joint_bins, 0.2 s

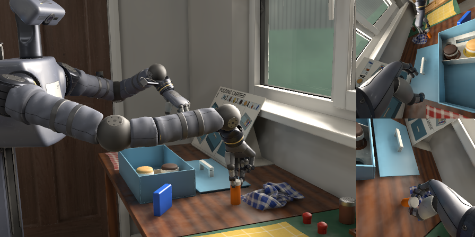R joints 71 17 -59 47 77 -73 -47, 696 -135 70, 0 -17 -98, 39 91 -16, 25, tips 15 26 125, 24 66 126, 6 65 125, -10 40 60, -21 40 55. L joints 55 61 -45 119 72 -73 15, 500 220 168, 0 0 -100, -82 57 0, 53, tips 15 -13 124, 24 -80 125, 6 -81 126, -10 -40 66, -21 -39 60. Torso joints 614. Base. Camera 614 -1390 508, -7 98 -19, 100 6 -3

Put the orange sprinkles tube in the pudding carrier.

131 129 129 132 128 124 132 25 128 129 127 128 128 128 128 128 128 128 129 127 128 129 128 128 128 128 128 128 128 128 140 128 128 128 128 128 128 128 128 128 128 128 128 128 128 128 128 128 128 128
